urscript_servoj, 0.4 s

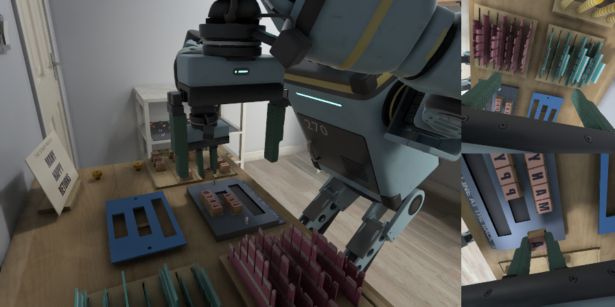R joints 141 17 -109 98 -71 76 -13, 482 -43 69, -5 0 -100, 100 -5 -5, 23. L joints 142 37 -86 69 99 -111 121, 596 294 255, 0 1 -100, 100 -5 0, 110. Torso joints 331. Base. Camera 752 587 398, -44 -82 -38, -89 46 3
servoj([2.4563, 0.3032, -1.9063, 1.7063, -1.2335, 1.3210, -0.2183]) # right
rq_move(202) # right
servoj([2.4728, 0.6481, -1.4937, 1.2092, 1.7252, -1.9335, 2.1180]) # left
rq_move(0) # left
set_torso([0.331])
set_base([0.000, 0.000, 0.0000])

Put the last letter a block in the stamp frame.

servoj([2.4279, 0.1751, -1.8805, 1.6752, -1.2240, 1.3071, -0.1134]) # right
rq_move(227) # right
servoj([2.4719, 0.6481, -1.4938, 1.2103, 1.7252, -1.9325, 2.1188]) # left
